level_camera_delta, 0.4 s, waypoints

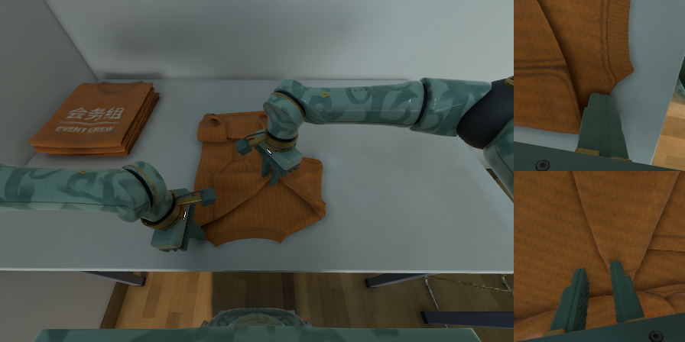R 33 433 290, -12 99 -7, -61 -1 79, 22. L -134 464 149, 24 97 -1, 0 -1 -100, 0. Base. Head 0 54. Camera 479, 0 81 58, 100 0 0

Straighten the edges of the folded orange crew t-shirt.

R483477515500515498489 L500502500500500500500 E500500
